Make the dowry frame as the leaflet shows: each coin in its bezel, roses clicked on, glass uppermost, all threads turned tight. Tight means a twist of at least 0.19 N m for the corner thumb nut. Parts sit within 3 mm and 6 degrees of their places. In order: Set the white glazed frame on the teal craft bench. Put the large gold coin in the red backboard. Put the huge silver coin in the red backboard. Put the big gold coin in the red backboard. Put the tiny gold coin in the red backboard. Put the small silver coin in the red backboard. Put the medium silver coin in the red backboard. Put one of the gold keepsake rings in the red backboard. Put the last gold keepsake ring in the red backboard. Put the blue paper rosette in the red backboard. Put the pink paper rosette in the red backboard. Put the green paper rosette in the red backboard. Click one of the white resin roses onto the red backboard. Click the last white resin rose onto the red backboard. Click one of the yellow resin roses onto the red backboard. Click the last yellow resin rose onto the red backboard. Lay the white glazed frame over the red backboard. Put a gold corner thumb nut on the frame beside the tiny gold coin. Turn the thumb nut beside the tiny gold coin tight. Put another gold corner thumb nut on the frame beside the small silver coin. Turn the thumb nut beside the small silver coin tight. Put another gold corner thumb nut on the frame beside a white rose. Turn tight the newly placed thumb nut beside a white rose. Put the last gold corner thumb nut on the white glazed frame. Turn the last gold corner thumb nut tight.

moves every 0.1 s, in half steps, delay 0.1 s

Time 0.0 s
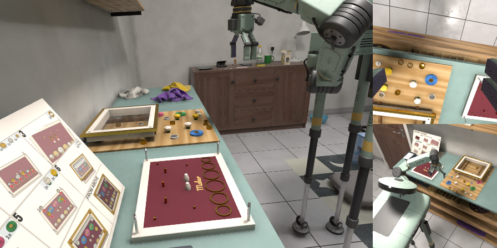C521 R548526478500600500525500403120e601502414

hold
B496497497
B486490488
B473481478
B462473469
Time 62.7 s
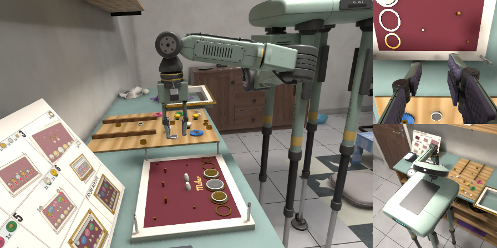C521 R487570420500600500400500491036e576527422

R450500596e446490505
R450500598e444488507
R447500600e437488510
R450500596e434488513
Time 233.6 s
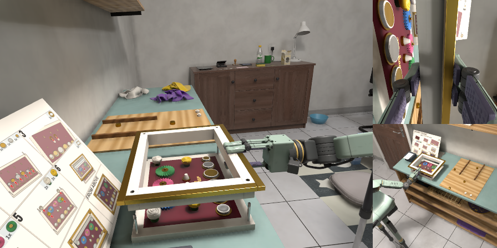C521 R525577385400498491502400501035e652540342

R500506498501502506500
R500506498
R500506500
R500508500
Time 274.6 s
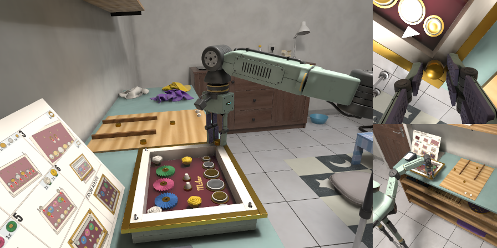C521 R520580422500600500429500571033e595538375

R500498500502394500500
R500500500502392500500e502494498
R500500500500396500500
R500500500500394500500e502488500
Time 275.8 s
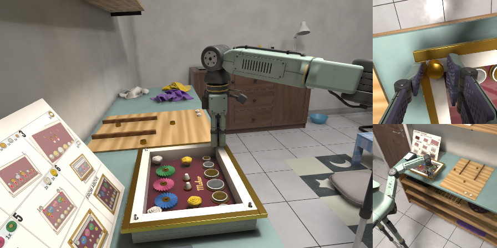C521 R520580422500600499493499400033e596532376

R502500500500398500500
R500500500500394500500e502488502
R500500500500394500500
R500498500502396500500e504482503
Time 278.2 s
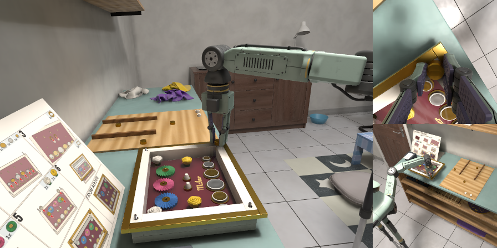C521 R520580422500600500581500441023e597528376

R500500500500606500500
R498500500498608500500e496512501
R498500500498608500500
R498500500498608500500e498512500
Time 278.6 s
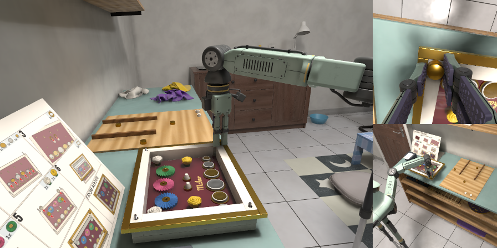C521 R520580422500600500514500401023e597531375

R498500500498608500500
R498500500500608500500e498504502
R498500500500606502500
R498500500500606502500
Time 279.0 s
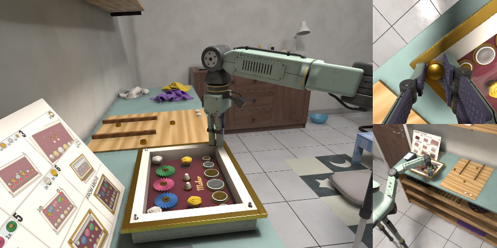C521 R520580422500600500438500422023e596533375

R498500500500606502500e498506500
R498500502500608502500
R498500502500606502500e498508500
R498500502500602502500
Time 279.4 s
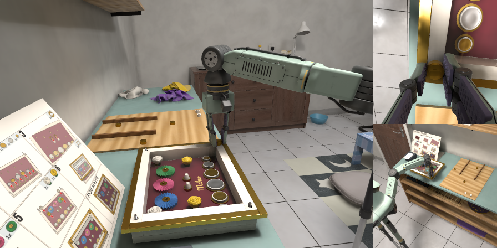C521 R520580422500600500400500490023e596536375

R498500502500580502500e500500500
R498500502500556502500
R500500502500542502500
R500500502500540500500
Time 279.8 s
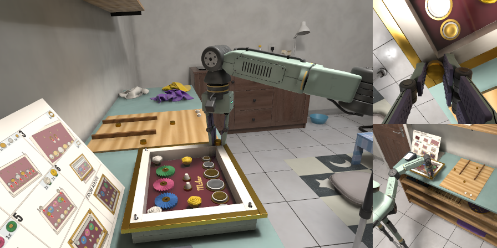C521 R520580422500600500410500543023e595536375

R500500502500540500500
R500500502500540500500
R500500502500540500500
R500500502500538500500e502498498
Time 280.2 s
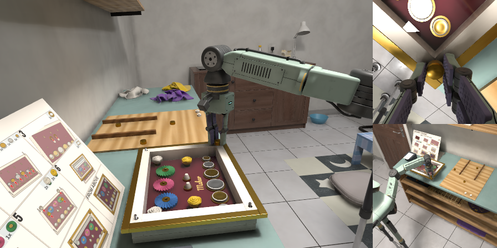C521 R520580422500600499426501568023e595538376

R500500502502530500500
R500500502502520500500
R500500502502514502500
R500500502500514502500
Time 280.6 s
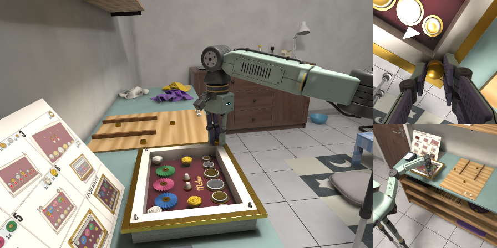C521 R520580422500600500440501580023e595538376

R500500502500514500500
R500500502502514500500
R500500502502514500500
R500500502500514500500
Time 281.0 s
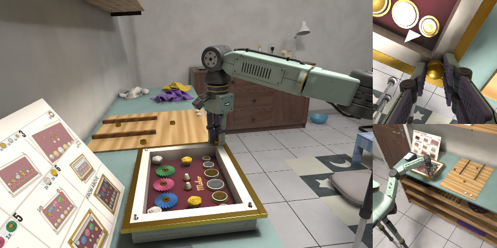C521 R520580422500600500449500586023e595538375

R500500502500514500500
R500500502502514500500
R500500502502514500500
R500500502500516500500
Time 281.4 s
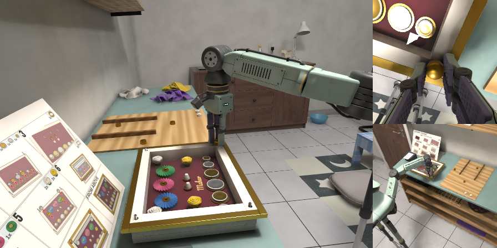C521 R520581422500600500457500591023e595539375

R500500502500526500500e500492502
R500500502500534500500
R500500500500528500500
R502500500500520500500
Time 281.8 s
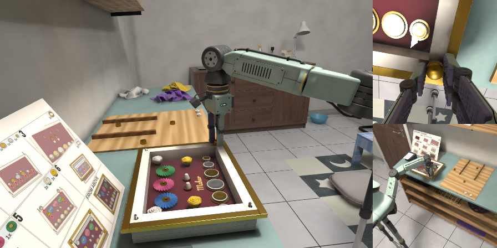C521 R520581422499600500475500597023e595538375

R500500500500496500500
hold
hold
hold
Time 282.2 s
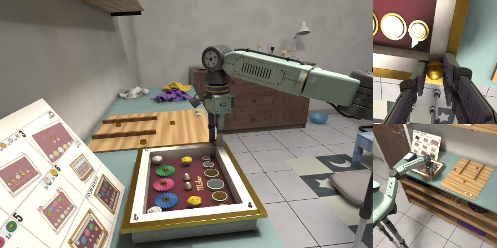C521 R520581422499600500476500597023e595538375

hold
R500500500500498500512
hold
hold
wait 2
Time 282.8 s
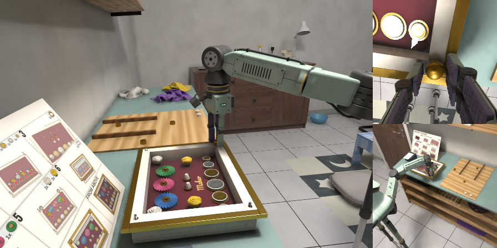C521 R520581422499600500475500597035e595538375

hold
R500496500
R500480500
R507466505e504474503
R520456520500498500500e510452502
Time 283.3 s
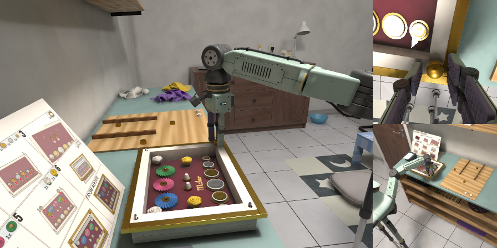C521 R520579422499600500475500597035e595538376

R532458535500492500500e512452502
R535472538500478500500e508468502
R532488533500468500500
R525496526500464500500
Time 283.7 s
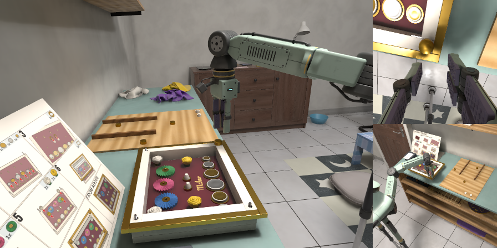C521 R526571428499600499467500595035e597529376

R520498520500462498500
R518500520502462498500
R518500520502462500500e504488499
R518500520500462500500e506484501
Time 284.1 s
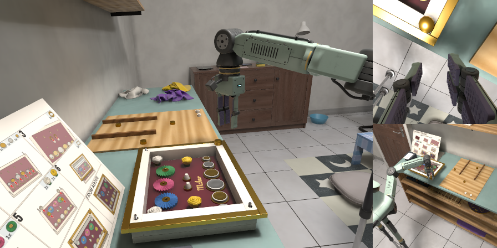C521 R531570433499600499442500582035e598528376

R519500518500464500500e504488501
R518500520500462500500e502494500
R519500518500462500500e502490502
R518500520500462498500e504488503
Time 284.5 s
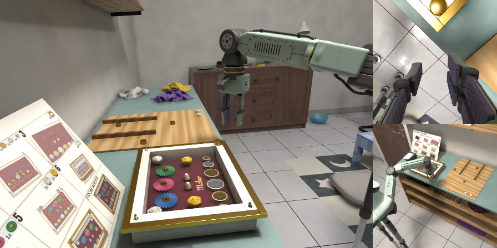C521 R535570438499600499422500562035e599525376

R519500518500462498500e504488503
R518500520502462500500
R519500518502464500500e498502500
R519498518500464500500e498502502
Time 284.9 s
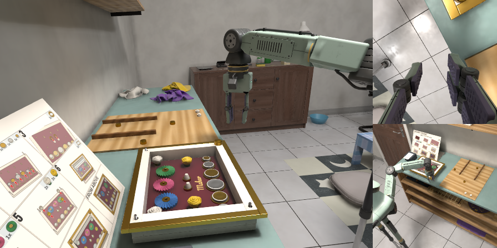C521 R539570442499600499407500537035e599523376

R518500520500462500500e499496504
R518500520500462500500e501490504
R518500520500464500500e501486506
R518500520500462500500e503486505
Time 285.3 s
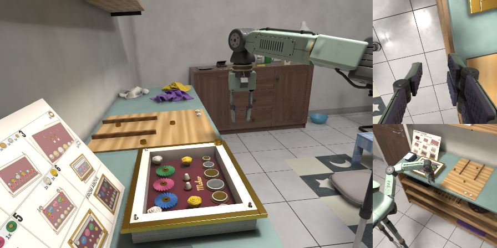C521 R543570446499600499400499510035e599522377

R519500518500462500500e503486505
R519500518502462498500e503486505
R518500520502464498500
R518500520500462500500e497496505
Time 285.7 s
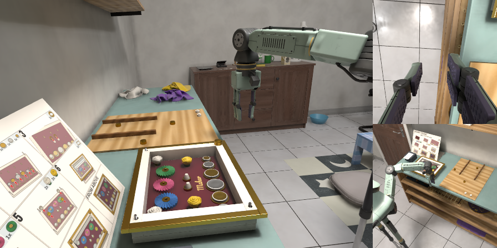C521 R547570450500600499402500481035e600519378

R518500520500462500500e497498505
R518500520500462500500e496496507
R518498520500462500500e493508503
R519500518500464500500e489516502
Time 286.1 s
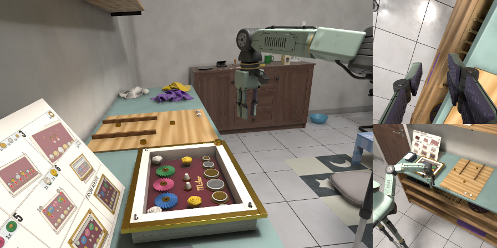C521 R551570454500600499411499454035e600517379

R519502518500462498500e495506503
R517500518500462500500e501490506
R518498520500462500500e499492506
R518500520502464500500e491512504
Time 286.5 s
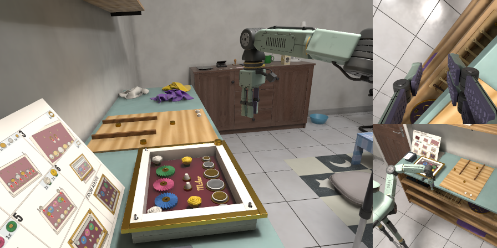C521 R555570458500600499428499431035e598518380

R518502520502464500500e491514504
R518500520500462500500e496496507
R522500521500462498500e498490510
R527500526500464498500e492502511
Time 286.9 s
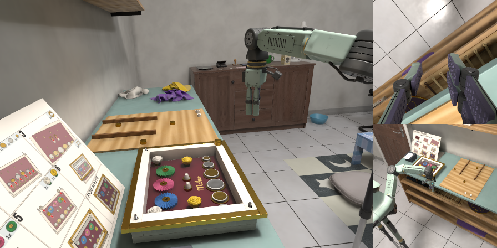C521 R559570463500600500450499413035e597519381

R527500528500470500500e485512511
R524500525500480500500e487508512
R517500518500490500500
R510500510
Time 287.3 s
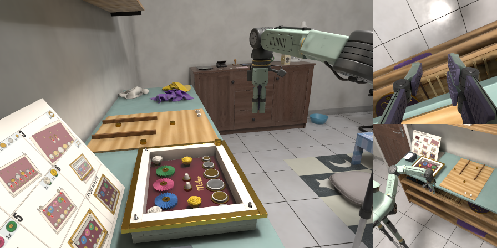C521 R565570468500600500470500405035e595519384

hold
hold
hold
B503498500
B510495500
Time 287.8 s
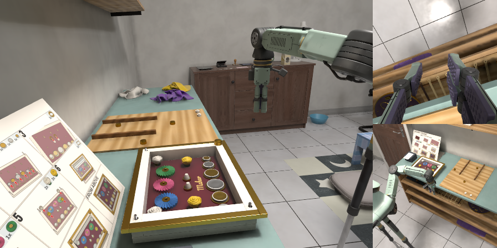C521 R566570470500600500472500404035e595519385

B519490500
B529485500
B537481500
B544478500
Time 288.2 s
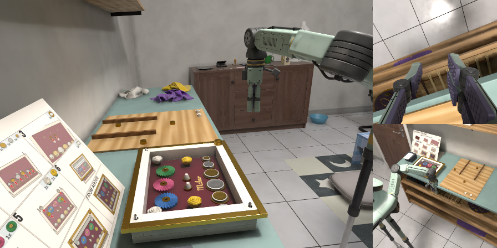C521 R558570473500600500472500404035e587519388

B550475500
B555472500
B558470500
B560469500
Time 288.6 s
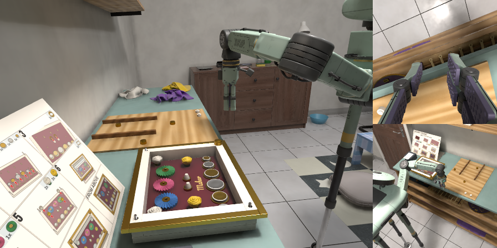C521 R536570481500600500472500404035e565519396

B559470500
B559470500
B556472500
B554472500
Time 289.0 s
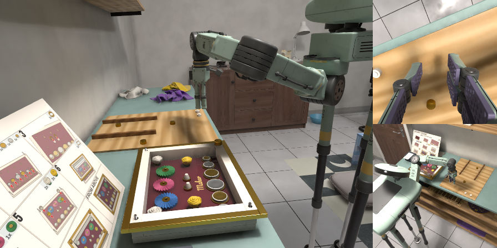C521 R509570492500600500472500404035e538519407

B548475500
B540479500
B534483500
B525487500
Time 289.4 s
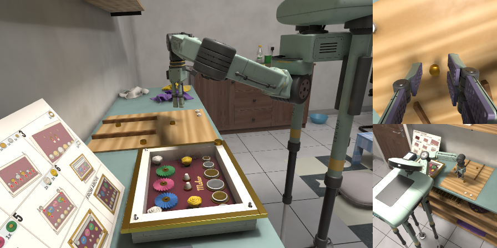C521 R486570501500600500472500404035e515519416

B517492500
B508496500
hold
hold
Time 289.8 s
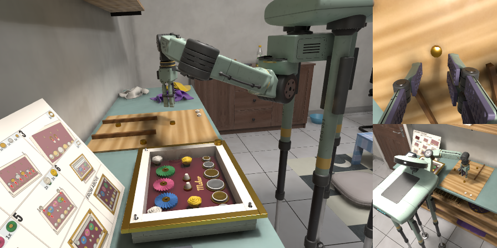C521 R478570504500600500472500404035e507519419

hold
hold
R500516500
R500536498
